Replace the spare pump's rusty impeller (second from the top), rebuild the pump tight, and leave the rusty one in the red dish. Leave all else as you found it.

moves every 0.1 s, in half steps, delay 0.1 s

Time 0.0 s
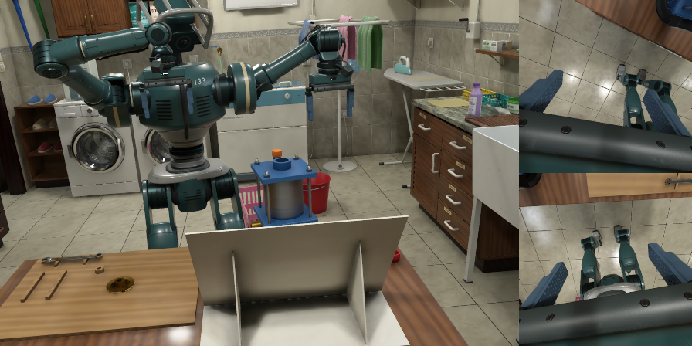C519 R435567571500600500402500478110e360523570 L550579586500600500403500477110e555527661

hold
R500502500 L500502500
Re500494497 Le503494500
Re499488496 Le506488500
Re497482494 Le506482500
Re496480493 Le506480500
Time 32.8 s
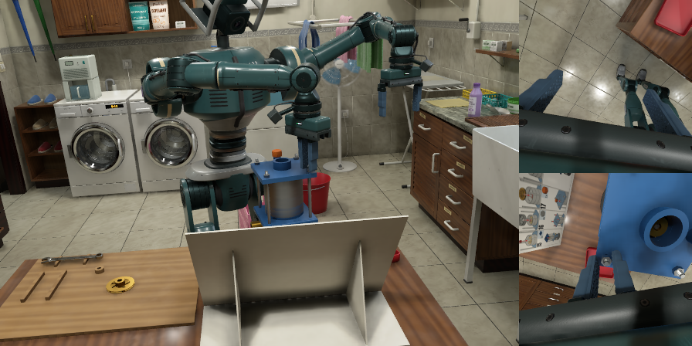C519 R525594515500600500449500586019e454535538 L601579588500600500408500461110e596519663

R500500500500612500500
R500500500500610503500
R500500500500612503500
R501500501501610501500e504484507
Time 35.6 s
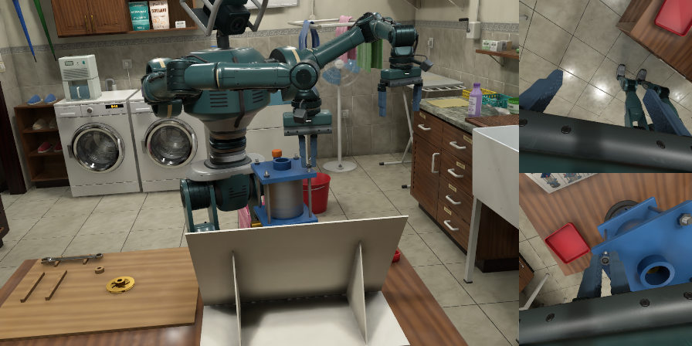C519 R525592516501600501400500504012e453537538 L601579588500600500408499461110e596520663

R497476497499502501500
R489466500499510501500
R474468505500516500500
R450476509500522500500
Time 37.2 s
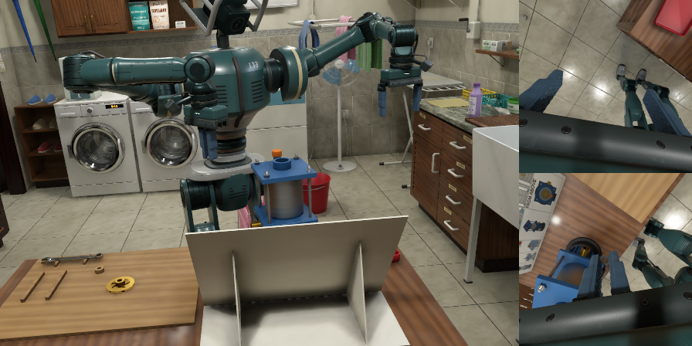C519 R463588525501600500428500570012e392531538 L601579588499600500408499461110e596520663

R431576509499534501500
R439582509500532503500
R443584507500532500500
R445584506500530500500
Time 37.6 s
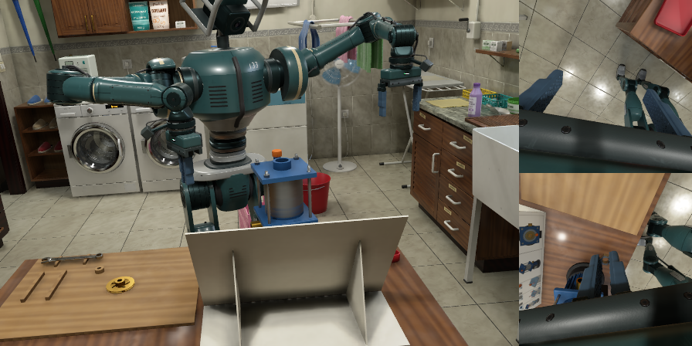C519 R448604527500600500448500585012e377538544 L601579588499600500408499461110e596520663

R443586507500530500500
R443586507500530500500e460530530
R443586507500530500500e467524529
R445584506500532500500
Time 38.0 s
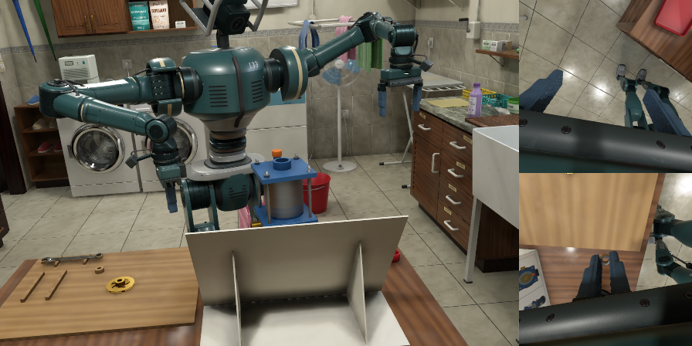C519 R436623529500600500469500595012e368547550 L601579588500600500408499461110e596519663

R443586507500532500500
R443586507499530499500
R446586507499530499500
R456584506500530500500
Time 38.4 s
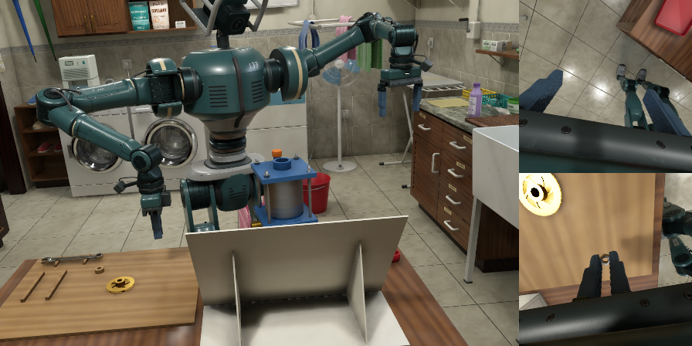C519 R423642531501600500492500600012e362552556 L601579588499600500408499461110e596520663

R470578504500526500500
R484560501500518500500
R496538501500510500500
R500524500500506500500
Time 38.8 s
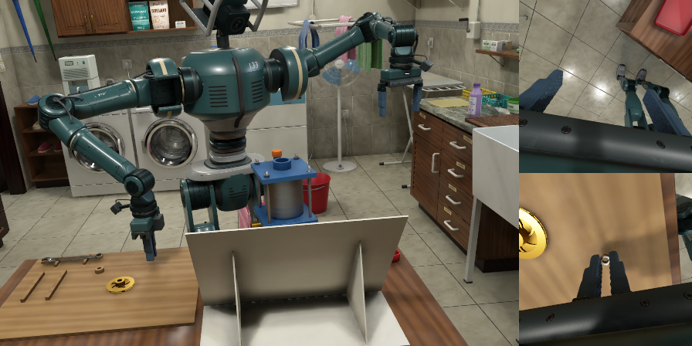C519 R417657532500600500508499600012e362557556 L601579588500600500408499461110e596520663

R501516499
R500508500
hold
hold
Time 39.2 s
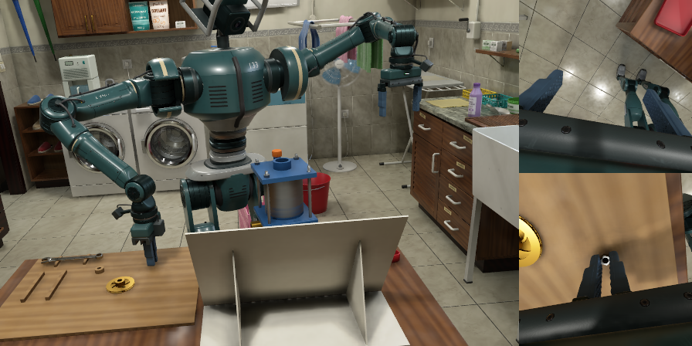C519 R417660532500600500510500599012e364558555 L601579588500600500408499461110e596520663

R500500500
R500504500
R500506500
R500508500
R500500500
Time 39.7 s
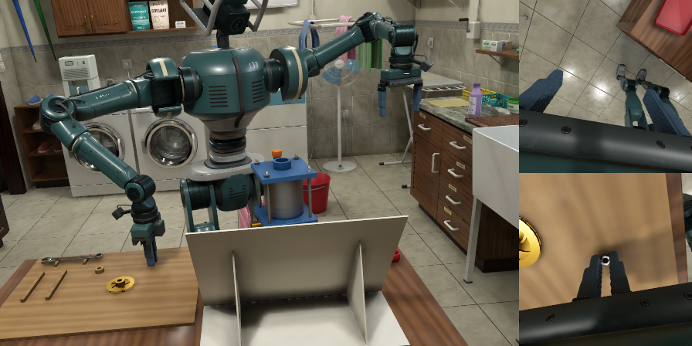C519 R417660532500600500510500599012e364558554 L601579588500600500408499461110e596520663

hold
hold
hold
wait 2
R500500500500500500510
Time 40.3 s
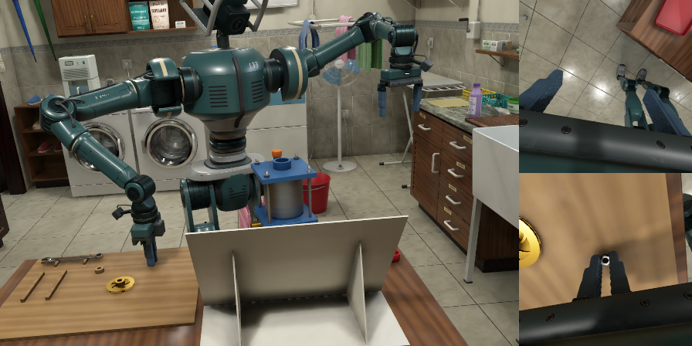C519 R417660532500600500510500599012e364558555 L601579588500600500408499461110e596520663

hold
hold
hold
R500488500500506500500
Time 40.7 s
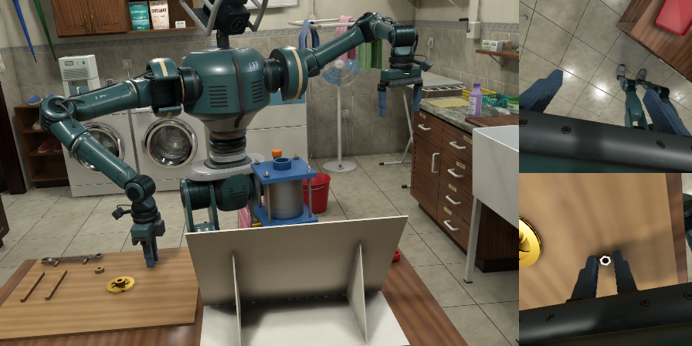C519 R417660532500600500510500599022e364558555 L601579588500600500408499461110e596520663

R503464500500518500500e483498519
R514438500500532500500
R528420503500546500500
R544410502499552501500
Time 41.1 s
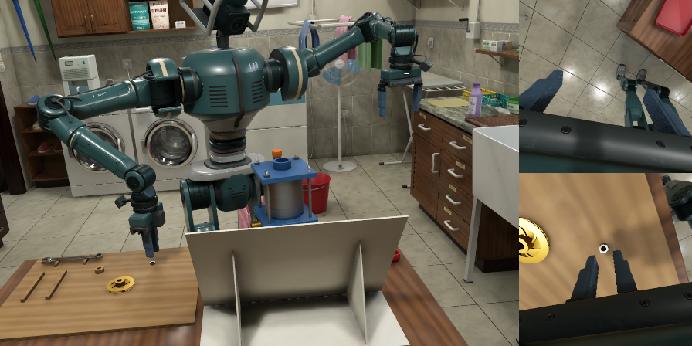C519 R420651532501600500527500596022e361557558 L601579588500600500408499461110e596520663

R554408504501554501500
R557410504500554500500
R557410504500556500500
R558410505500556500500
